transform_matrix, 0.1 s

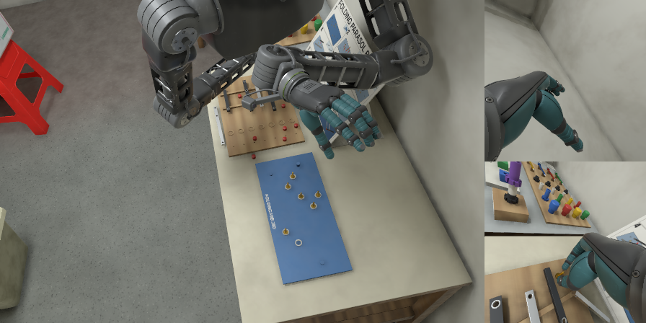R -202 159 35, 0 0 -100, -33 94 0, 6, tips 15 32 124, 15 62 125, 6 43 74, -10 40 66. L 446 -154 505, 84 0 -55, -55 0 -84, 96, tips 15 12 123, 21 -106 124, 4 -106 125, -13 -107 122. Base. Camera 702 -471 1048, -52 25 -82, 57 82 -11
right matrix: -0.943 -0.332 -0.004 -0.202 -0.332 0.943 0.000 0.159 0.004 0.002 -1.000 0.035; gripper: 0.006; thumb: 0.015 0.032 0.124; index: 0.015 0.062 0.125; middle: 0.006 0.043 0.074; ring: -0.010 0.040 0.066
left matrix: -0.006 -0.549 0.836 0.446 -1.000 0.004 -0.004 -0.154 -0.001 -0.836 -0.549 0.505; gripper: 0.096; thumb: 0.015 0.012 0.123; index: 0.021 -0.106 0.124; middle: 0.004 -0.106 0.125; ring: -0.013 -0.107 0.122
base: 0.000 0.000 0.000

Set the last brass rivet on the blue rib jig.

right matrix: -0.943 -0.332 -0.004 -0.202 -0.333 0.943 0.001 0.159 0.004 0.002 -1.000 0.035; gripper: 0.000; thumb: 0.015 0.036 0.124; index: 0.015 0.057 0.125; middle: 0.006 0.043 0.073
